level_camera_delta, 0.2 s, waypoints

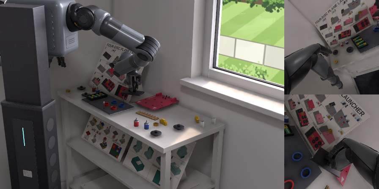R -50 744 2130, 0 100 0, 42 0 91, 8, tips 16 34 123, 25 58 124, 6 59 124, -13 42 57. L -494 655 2254, 0 100 0, -63 0 -77, 96, tips 17 13 122, 29 -106 123, 6 -107 125, -18 -107 121. Base. Camera 849, 0 34 94, 100 0 0

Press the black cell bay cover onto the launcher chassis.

R447500527500469501492t504524490i499487495m500489495r500500500 L500500500t500500500i500500500m500500500r500500500 B500500500
